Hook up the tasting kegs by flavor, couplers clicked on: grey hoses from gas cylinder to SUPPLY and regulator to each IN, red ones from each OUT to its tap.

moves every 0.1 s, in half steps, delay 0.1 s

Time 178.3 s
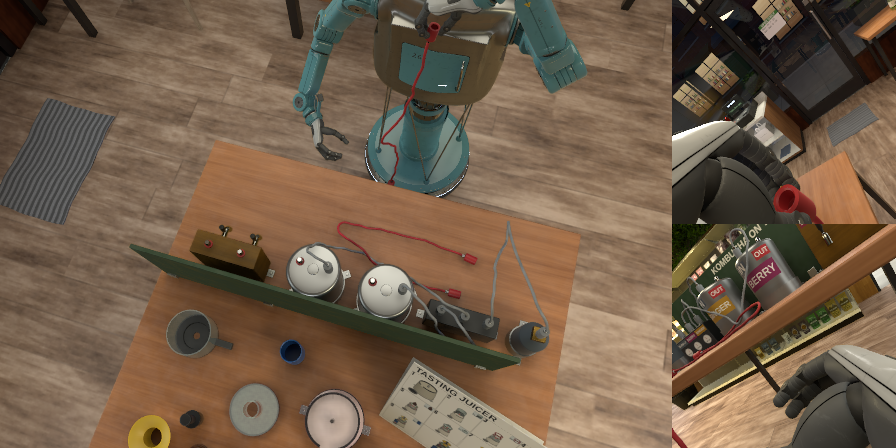C571 R484927470589521460459500409042t515518624i521575626m504575625e476868554 L541743448483599500599517499016t516472624i521439626m504441625e612758433

hold
hold
Lt501482495i499515494
hold
hold
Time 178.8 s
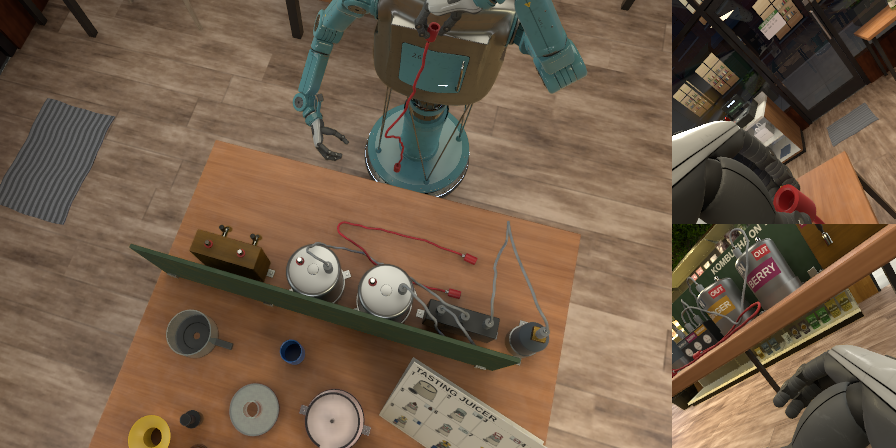C571 R484927470589521460459500409042t515518624i521575626m504575625e476868554 L541743448483599500599517499017t515472624i521439626m504441625e612758433

hold
hold
hold
hold
hold
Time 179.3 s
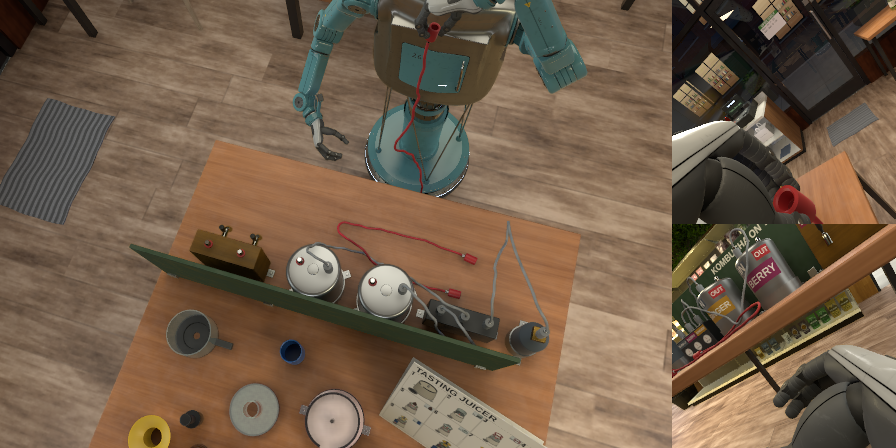C571 R484927470589521460459500409042t515518624i521575626m504575625e476868554 L541743448483599500599517499017t515472624i521439626m504441625e612758433

hold
hold
hold
hold
hold
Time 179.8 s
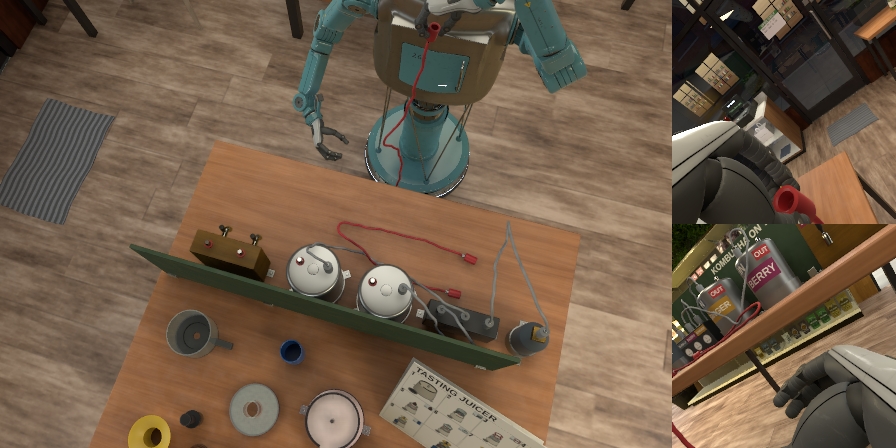C571 R484927470589521460459500409042t515518624i521575626m504575625e476868554 L541743448483599500599517499017t515472624i521439626m504441625e612758433

hold
hold
hold
hold
hold
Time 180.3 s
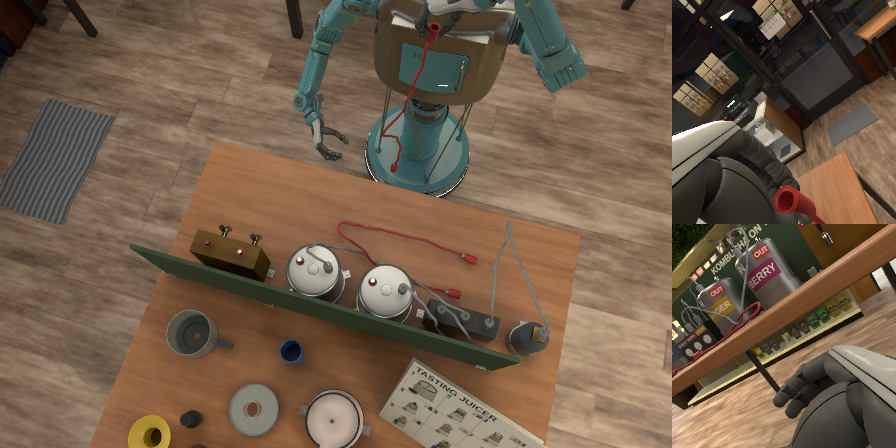C571 R484927470589521460459500409042t515518624i521575626m504575625e476868554 L541743448483599500599517499017t515472624i521439626m504441625e612758433

hold
hold
hold
hold
hold
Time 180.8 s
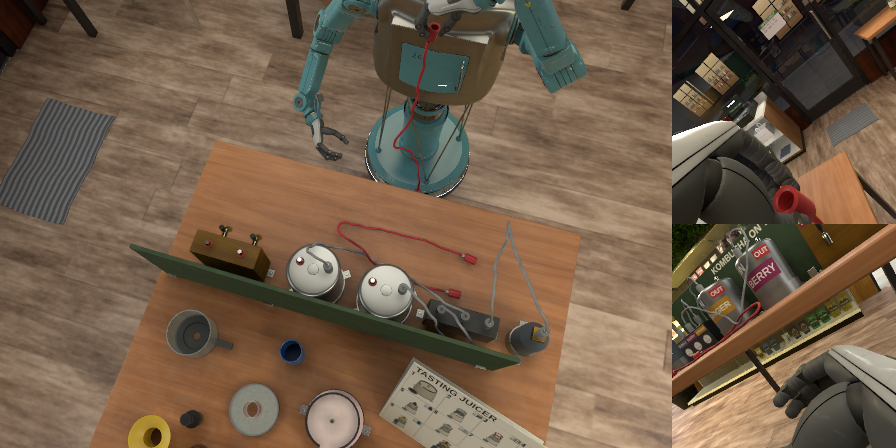C571 R484927470589521460459500409042t515518624i521575626m504575625e476868554 L541743448483599500599517499017t515472624i521439626m504441625e612758433

hold
hold
hold
hold
hold
